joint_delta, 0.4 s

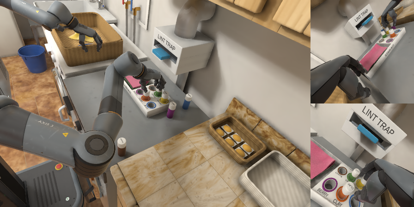R joints 54 54 -57 111 31 -71 68, 650 -112 125, 18 2 -98, 98 4 18, 44, tips 17 17 124, 26 77 125, 6 77 125, -15 77 121. L joints -16 102 7 139 60 -39 46, 498 266 149, 13 -4 -99, -94 31 -13, 45, tips 16 -16 124, 26 -77 125, 6 -77 124, -15 -77 121. Torso joints 631. Base. Camera 254 -660 668, 45 57 -69, 85 -52 13

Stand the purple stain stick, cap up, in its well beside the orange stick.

R535545518376692578310501t500499500i500500500m500500500r500500500 L499499501500500500499501t500501500i500500500m500500500r500500500 B500500500
